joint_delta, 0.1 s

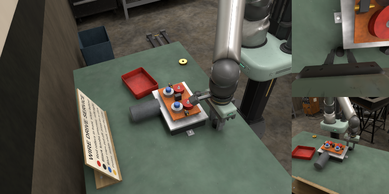R joints -28 39 22 99 -19 46 58, 425 374 20, -1 0 -100, 1 -100 0, 37. Torso joints 505. Camera 727 765 648, -13 -69 -71, -95 30 -12

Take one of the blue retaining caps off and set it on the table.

R512471510490515537483492
